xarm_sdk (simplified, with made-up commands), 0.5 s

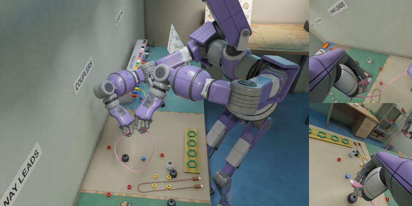R 576 -116 136, 1 1 -100, -29 96 0, 8, tips 16 34 124, 23 58 125, 6 57 125, -10 42 56. L 572 31 274, 3 -1 -100, -95 -32 -3, 8, tips 15 -34 124, 24 -57 126, 7 -58 125, -10 -43 56. Base. Camera 952 684 966, -44 -67 -60, -83 55 -1
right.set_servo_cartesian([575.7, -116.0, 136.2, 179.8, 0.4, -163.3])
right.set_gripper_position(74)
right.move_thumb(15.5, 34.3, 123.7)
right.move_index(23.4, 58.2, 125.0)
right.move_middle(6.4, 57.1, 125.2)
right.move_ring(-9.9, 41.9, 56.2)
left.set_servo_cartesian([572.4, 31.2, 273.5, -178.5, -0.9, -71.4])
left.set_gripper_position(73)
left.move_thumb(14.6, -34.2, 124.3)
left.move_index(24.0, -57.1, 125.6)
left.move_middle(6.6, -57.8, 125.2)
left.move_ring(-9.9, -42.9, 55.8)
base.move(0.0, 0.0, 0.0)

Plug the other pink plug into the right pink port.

right.set_servo_cartesian([590.2, -107.9, 227.8, 179.6, 0.7, -202.1])
right.set_gripper_position(0)
right.move_thumb(16.3, 47.3, 119.4)
right.move_index(22.5, 52.7, 123.2)
right.move_middle(5.7, 50.2, 122.2)
right.move_ring(-9.9, 42.4, 55.6)
left.set_servo_cartesian([509.3, 131.8, 277.9, -178.4, -0.8, -48.4])
left.set_gripper_position(0)
left.move_thumb(15.9, -48.3, 120.0)
left.move_index(22.7, -49.8, 122.6)
left.move_middle(6.0, -50.9, 122.2)
left.move_ring(-9.9, -43.0, 55.9)
base.move(-0.1, -0.2, 0.0)
